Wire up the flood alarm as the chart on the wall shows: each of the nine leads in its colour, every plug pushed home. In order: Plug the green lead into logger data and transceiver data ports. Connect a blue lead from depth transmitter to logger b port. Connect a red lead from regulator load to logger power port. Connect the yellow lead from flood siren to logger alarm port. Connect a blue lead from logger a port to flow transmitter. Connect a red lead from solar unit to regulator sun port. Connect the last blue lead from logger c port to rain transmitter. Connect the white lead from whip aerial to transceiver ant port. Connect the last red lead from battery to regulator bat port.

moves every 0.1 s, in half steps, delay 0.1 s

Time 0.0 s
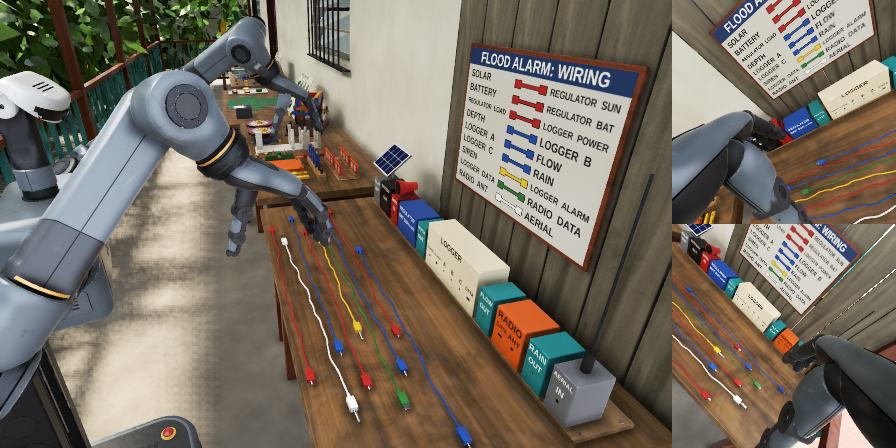C527 R478573384500600499589500545096t517487622i529606624m506607625r482607621e403587337 L476567514501600500410500456096t517513622i529394623m506393625r482393621e383558543

hold
Lm500502500
Lm500519499r501511502
Lm500544486r504542495
Li500501500m500555464r505563468
Lm500542457r504552450
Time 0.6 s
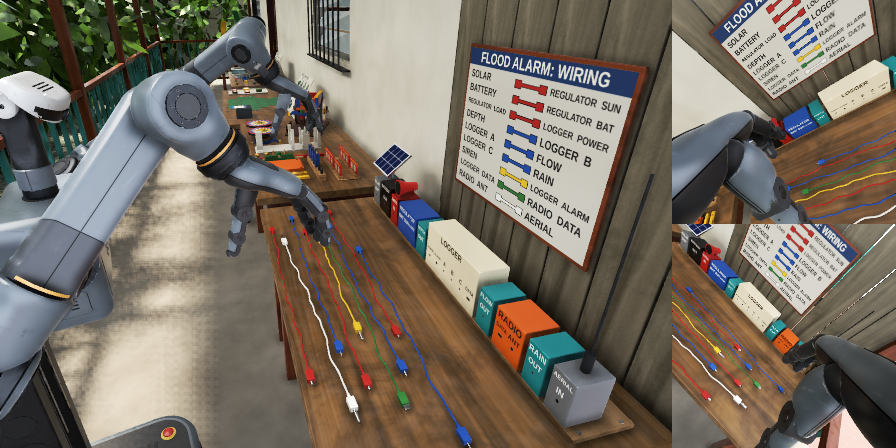C527 R478573384500600499589500545096t517487622i529606624m506607625r482607621e403587337 L476567514501600500410500456086t517513622i529394624m506426618r485422621e383558543

Lm500519469r501525456
Lr500505478
Lm500502494r500501493
Lm500500495r500499495
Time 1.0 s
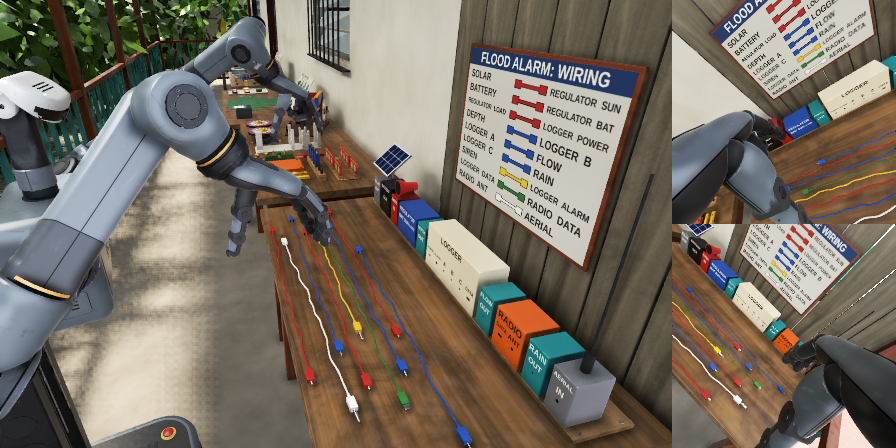C527 R478573384500600499589500545096t517487622i529606624m506607625r482607621e403587337 L476567514501600500410500456071t517513622i529395624m506456579r487461571e383558543

Rm500498500
Rm500481499r501490501
Rm500456486r504458495
Ri500499500m500445464r505437468
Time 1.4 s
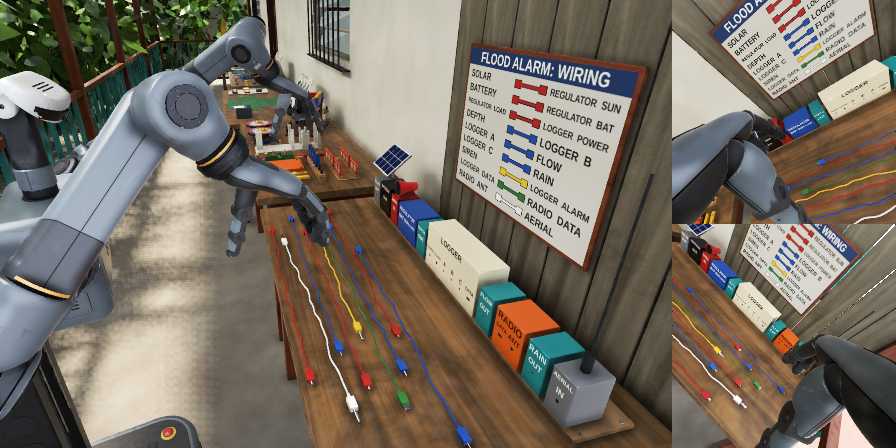C527 R478573384500600499589500545096t517487622i529606624m506595624r483600622e403587337 L476567514501600500410500456071t517513622i529395624m506456575r487460567e383558543

Rm500458457r504448448
Rm500481469r501476454
Rr500496476
Rm500498493r500500492
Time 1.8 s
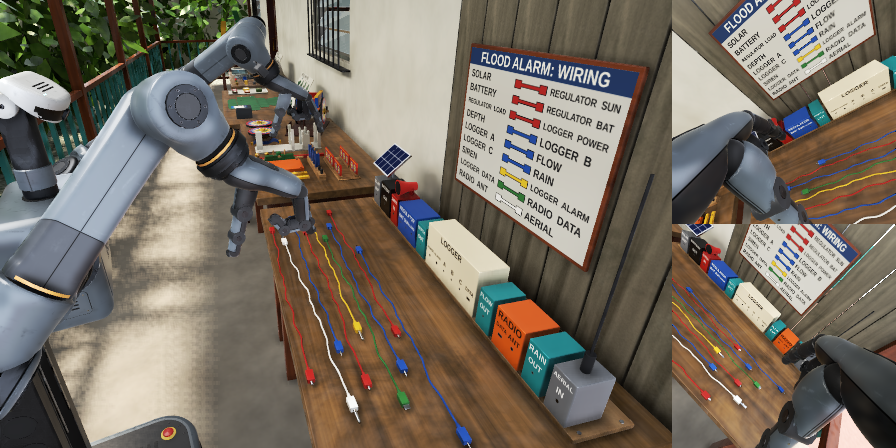C527 R478573384500600499589500545071t517487622i529605624m506544581r487540571e403587337 L476567514501600500410500456071t517513622i529395624m506456575r487460567e383558543

Rm500500495
R500496500 L500496500
R500486500e500486500 L500486500e500486500
R500472500e499470498 L500472500e501470502
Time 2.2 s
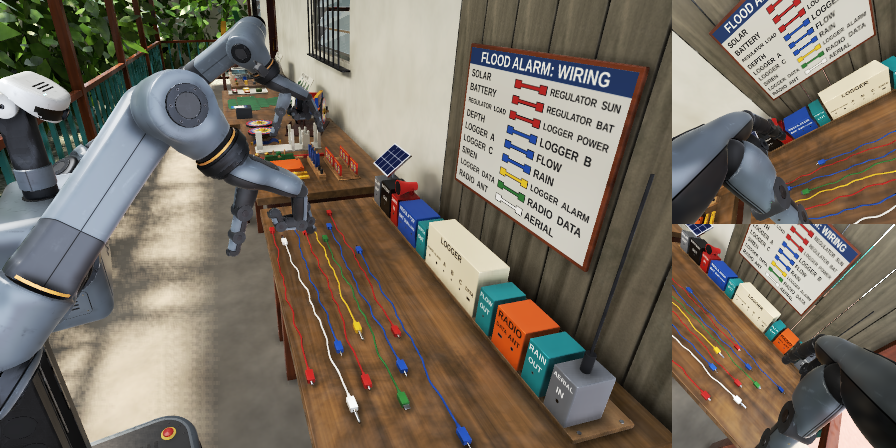C527 R478572384500600499589500545071t517487622i529605624m506544575r487540567e403587337 L476567514501600500410500456071t517513622i529395624m506456575r487460567e383558543

R498458501e499458498 L498458501e499458503
R498448501e503452501 L498450501e499454498
R498444501e504450505 L498444501e499452494
R500454500e503458501 L500454500e500458496
